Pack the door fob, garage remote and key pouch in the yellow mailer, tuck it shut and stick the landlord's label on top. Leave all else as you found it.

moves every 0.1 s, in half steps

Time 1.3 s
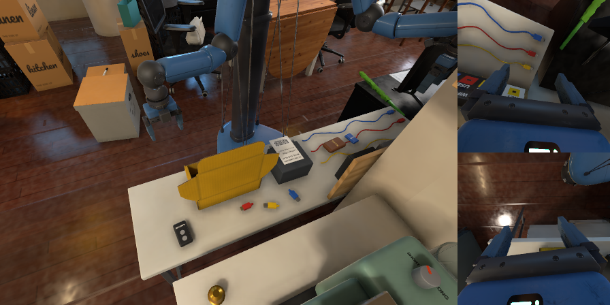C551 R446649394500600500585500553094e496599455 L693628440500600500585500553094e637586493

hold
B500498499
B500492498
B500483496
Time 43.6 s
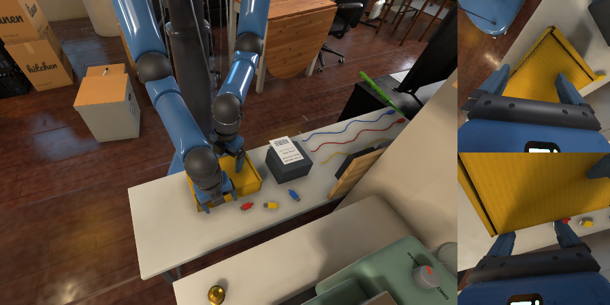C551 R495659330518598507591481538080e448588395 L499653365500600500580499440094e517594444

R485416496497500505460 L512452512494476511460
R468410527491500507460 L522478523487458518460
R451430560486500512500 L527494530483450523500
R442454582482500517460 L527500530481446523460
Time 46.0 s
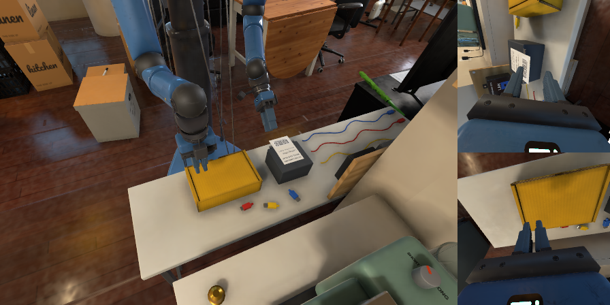C551 R481637346504600492592500539012e438598417 L541649400526558423485581557042e525591521

L514500512495482507500
hold
L500500500500498500500
hold
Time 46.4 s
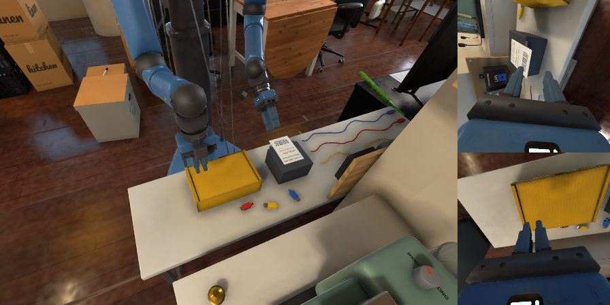C551 R481637346504600492592500539012e438598417 L543649401531557424478582553042e527591522

hold
L509502480500502500500
L518502461
L521500452500502500500
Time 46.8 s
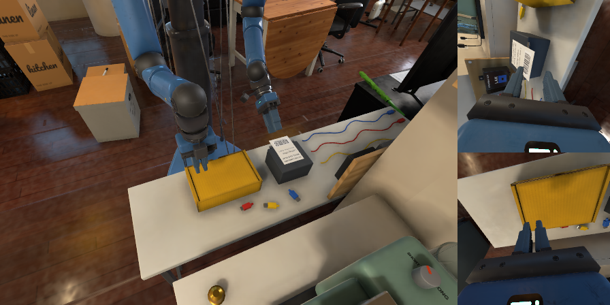C551 R481637346504600492592500539012e438598417 L545649397530557424479582553042e524593518

L519500452500502500472
L514500461
L511498470
L508496485
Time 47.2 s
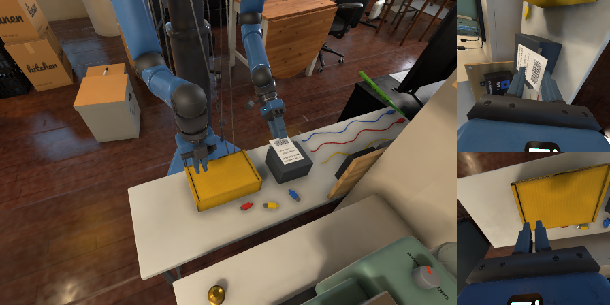C551 R481637346504600492592500539012e438598417 L548649388529557424479582553028e522596510

hold
hold
hold
hold
hold
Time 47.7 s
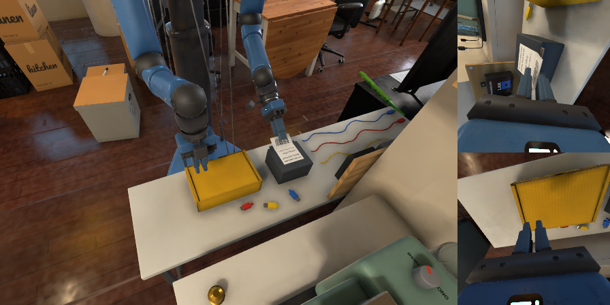C551 R481637346504600492592500539012e438598417 L549649388529557424479582553014e522596510

L500500500500500500496
hold
hold
hold
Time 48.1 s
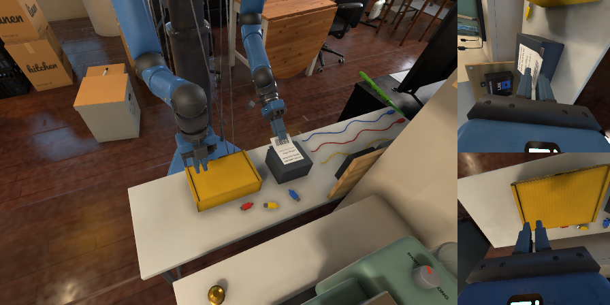C551 R481637346504600492592500539012e438598417 L549649388529557424479582554010e522596510

hold
L500500500500500500497
hold
L500498500500500500497
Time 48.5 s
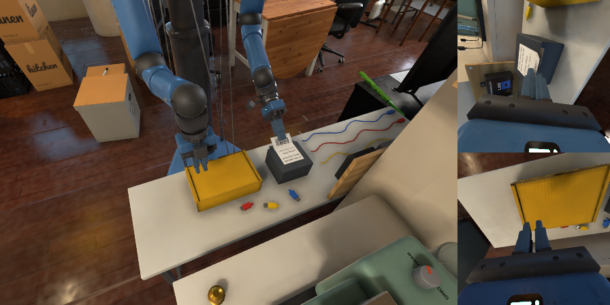C551 R481637346504600492592500539012e438598417 L549649388529557424479582554000e522596509

hold
hold
L500490498
L501470492
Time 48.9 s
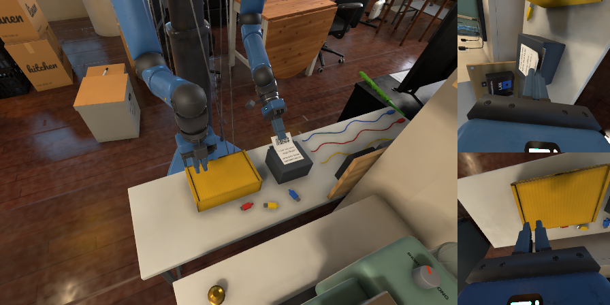C551 R481637346504600492592500539012e438598417 L549647387530558424479582554000e522596510

L504454487
L507446483
L503436483500502500500
L496426486500506500500
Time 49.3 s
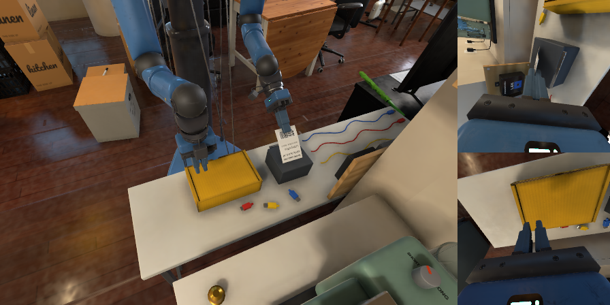C551 R481637346504600492592500539012e438598417 L549634384528558423480582554000e521597508

L479440481500520500500
L457472468500540500500
L441496459500554500500
L434504456500560500500
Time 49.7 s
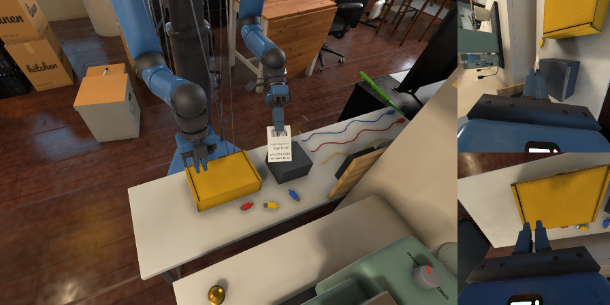C551 R480637346504600492592500539012e438598417 L539629377503558419498581558000e520598504

L430506456500562500500
L430508456500562500500
L431506458498562500500
L431506462500564502500
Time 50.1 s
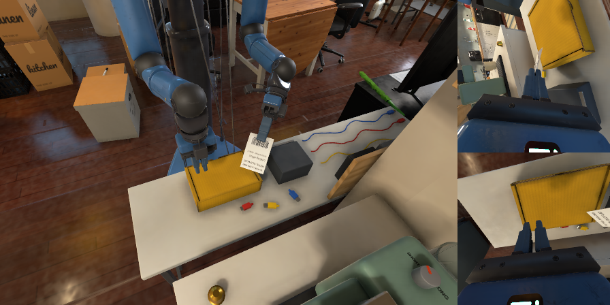C551 R481637346504600492592500539012e438598417 L524630367465557426525582552000e522601490

L432508464500564502500
L434508464500562500500
L436508466502560500500
L438508469502560500500
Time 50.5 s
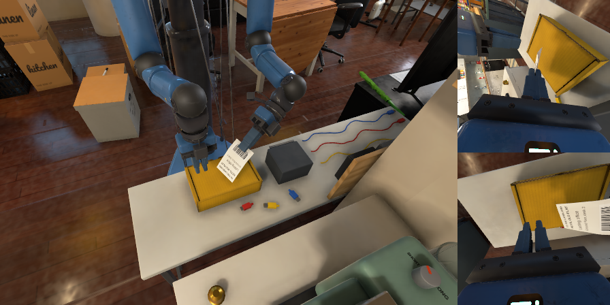C551 R481637346504600492592500539012e438598417 L509632359435557450546582535000e528601469

L447506474500552500500
L460502480500538500500
L476500490500524500500
hold
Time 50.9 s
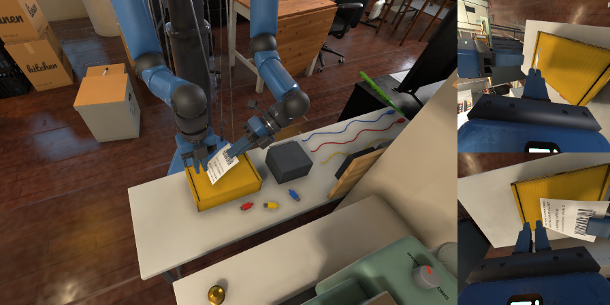C551 R481637346504600492592500539012e438598417 L501632355424557468553582522000e530598453

L500500502502502500500
hold
L500500500
L500508500
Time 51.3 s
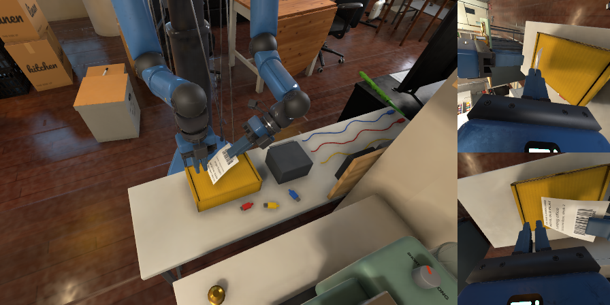C551 R481637346504600492592500539012e438598417 L502633356424558469553582522000e531598452

L498520502500502500500
L499530504
L503534506
L509536505
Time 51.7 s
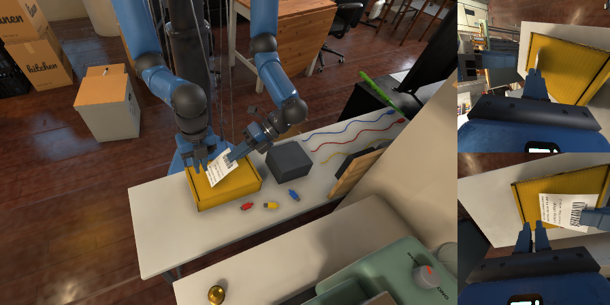C551 R481637346504600492592500539012e438598417 L502640357424557470553582522000e531598452

L515536506
R511510506502502502500 L515536506
R529530520509502505500 L513538506
R536548523511502506500 L513532504
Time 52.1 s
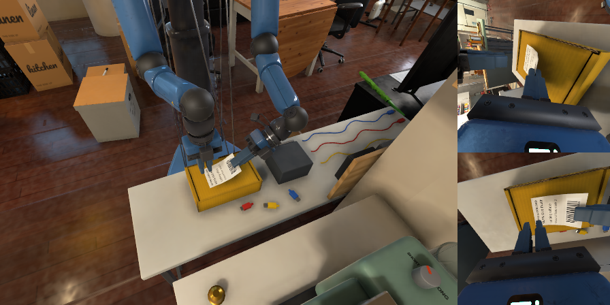C551 R485642349501600496593500538012e440598416 L505648358424557470553582522000e532597452

R527558518509502505500 L509524503
R514556510506500501500 L504516501
R505544503
R500532502
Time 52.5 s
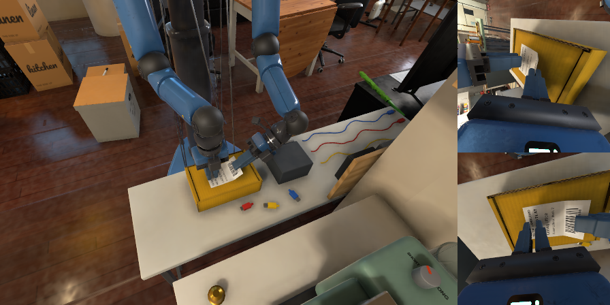C551 R488653351500600500593500538012e441597416 L506651358424557469553582522000e532597451

R498524502
R500516500
R500508500
L500502500500500500514
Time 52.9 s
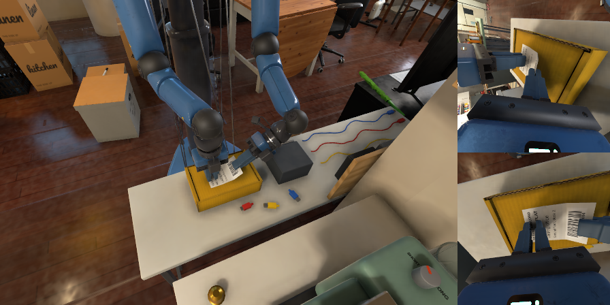C551 R487655351500600500593500538012e441597416 L506650358424558469553582521000e532597451

hold
L500500500
hold
hold
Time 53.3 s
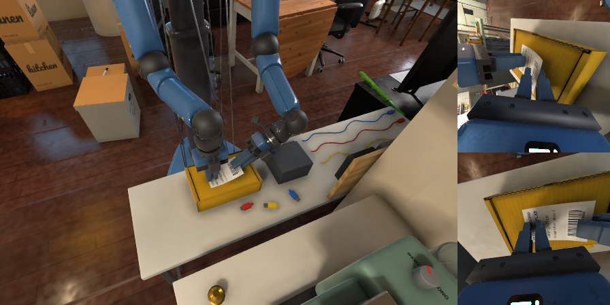C551 R488655351500600500593500538012e441598416 L506651358424558469553582521014e532597452

hold
R500500500 L511492502
R500484500 L528480510
R511474504 L538470524500500500536
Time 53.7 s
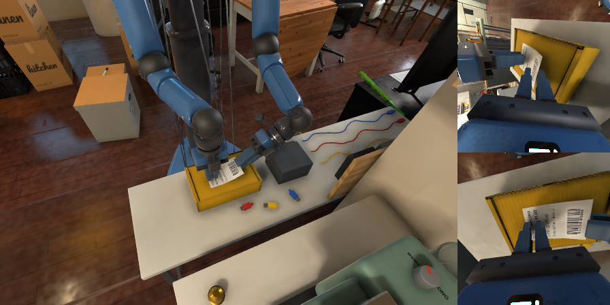C551 R488653351500600500593500538012e441598416 L510648360424558469553582521014e533598453

R528476514 L541464542
R539490518 L542460560
R539506516 L544456574
R526518512 L540460571
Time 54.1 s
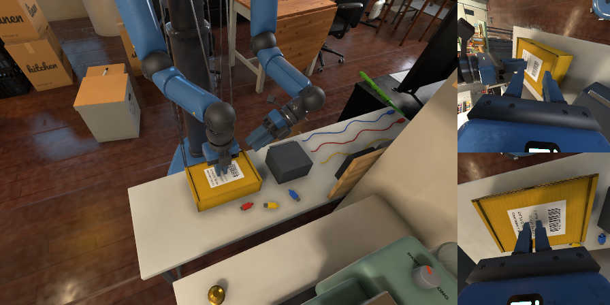C551 R496652354500600500593500538012e444597415 L520639374425558469554582522046e532600463

R511526504 L529470554
R502524500 L515482532
R500512498 L504492514
R498500500
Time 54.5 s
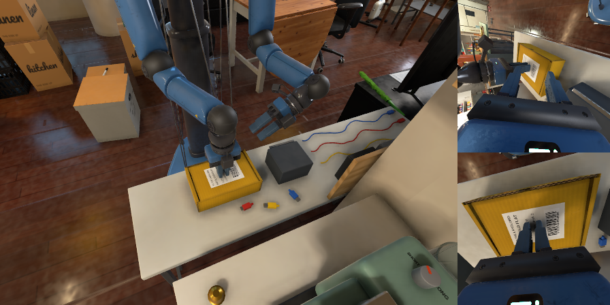C551 R496655354500600500593500538012e445597415 L522635380424558469554582521050e530601469

R498482500
R511472502
R530478511
R539492518
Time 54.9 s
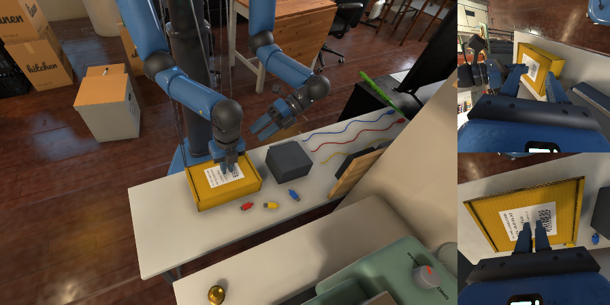C551 R501651356500600500593500538012e446596415 L523635380424558469553582522050e530601469

R537508516
R526520510
R511526504
R502522500
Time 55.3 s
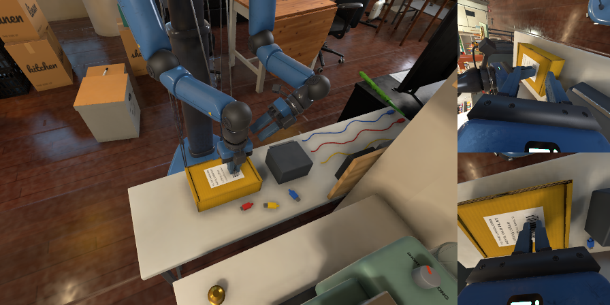C551 R505655358500600500593500538012e449596414 L523635380424558469553582521050e530601469

hold
hold
hold
hold
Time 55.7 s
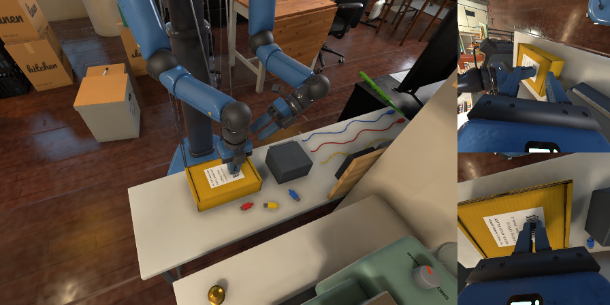C551 R505655358500600500593500538012e449595415 L523635380424558469553582521050e530601469

L502500498
L503500495
hold
L502502498
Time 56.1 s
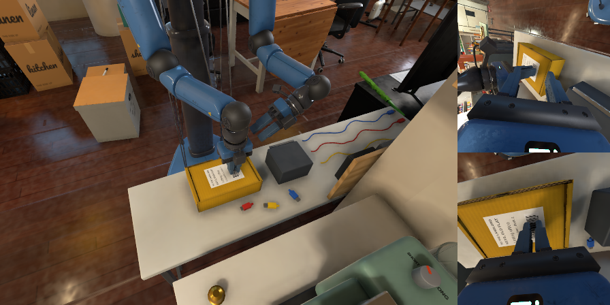C551 R505655358500600500593500538012e449596415 L523635379424558469553582521050e531601468

hold
hold
hold
R498478500
R494448503500500500540
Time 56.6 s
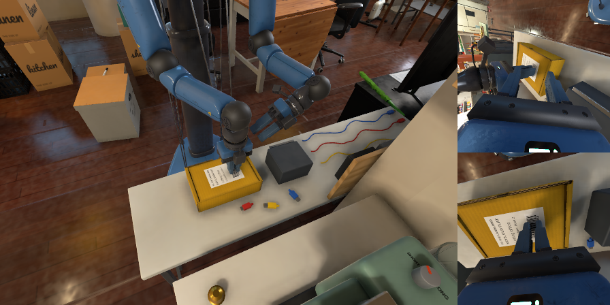C551 R505653358500600500593500538012e449596415 L523635379424558469553582521050e531601468

R471430509493500497540
R441430522487500494540
R420440529481500493540
R412454532479500493540
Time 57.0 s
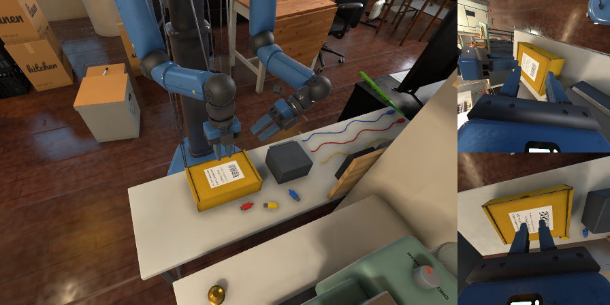C551 R494639362504599490593500538031e439600424 L523635379424557469553582522050e531601468

R427466528483500495530
R450478516487500496500
R475490506
R492498501
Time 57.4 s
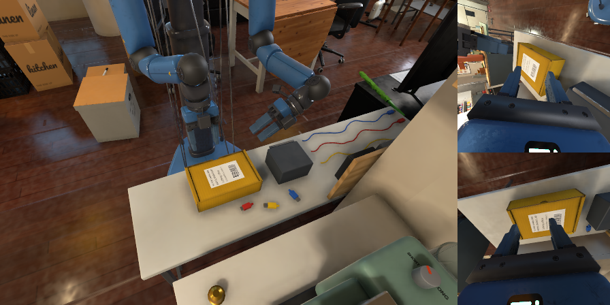C551 R483633366508598481593500538061e429601434 L523635379424558469553582521050e531601468

hold
hold
hold
hold
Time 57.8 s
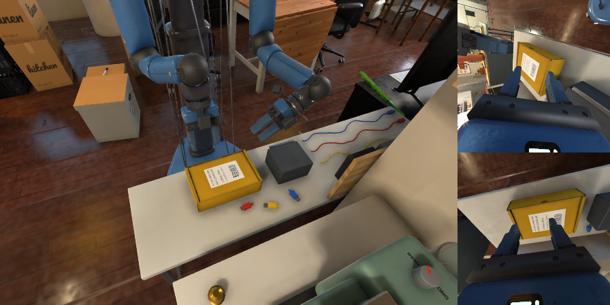C551 R483633366508598481593500538061e429601434 L523635379424558469553582522050e531601468

hold
hold
hold
hold
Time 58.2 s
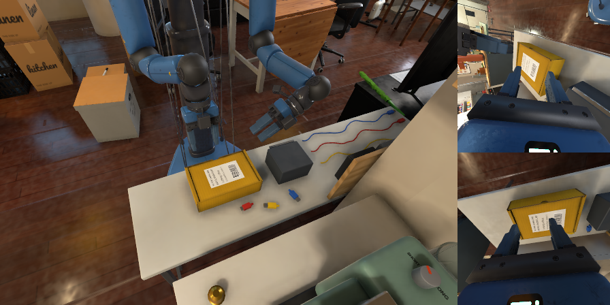C551 R483633366507598481593500538061e429601434 L523635379424558469553582522050e531601468

hold
hold
hold
hold
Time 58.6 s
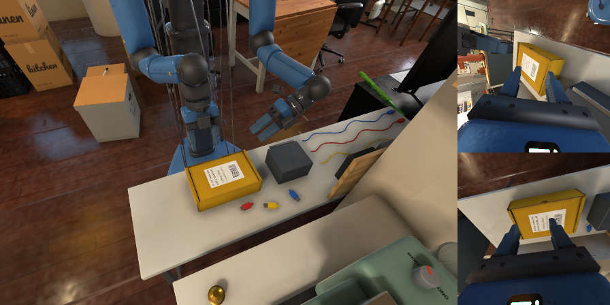C551 R482633366508598481593500538061e429601434 L523635379424558469553582521050e531601468

hold
hold
hold
hold
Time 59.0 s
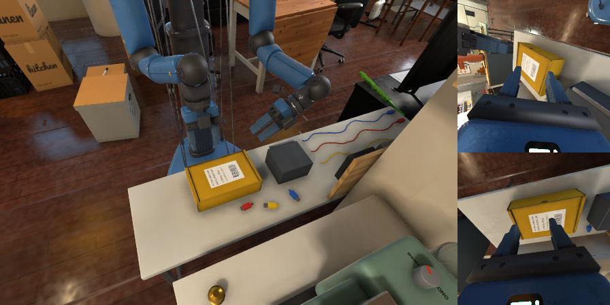C551 R482633366508598481593500538061e429601434 L523635379424558469553582522050e531601468

done
